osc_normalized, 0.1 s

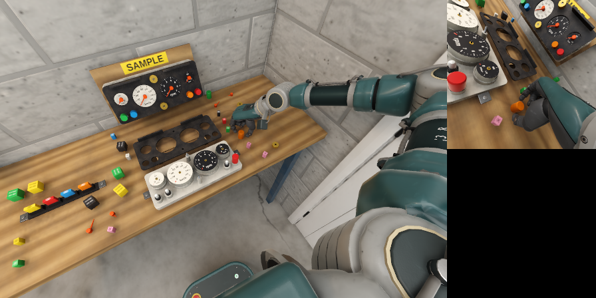R 515 -297 30, 0 -1 -100, 78 62 0, 20, tips 15 22 124, 15 71 126, 6 43 75, -10 40 66, -21 40 60. Base. Camera 118 -36 599, 52 -24 -82, -43 -90 0

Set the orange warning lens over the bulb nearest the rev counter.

[0.000, 0.000, 0.000, 0.000, 0.000, 0.000, 0.74, 0.001, 0.016, 0.000, 0.001, -0.019, 0.000, 0.000, 0.000, 0.000, 0.000, 0.000, 0.000, 0.000, 0.000, 0.000, 0.000, 0.000, 0.000]
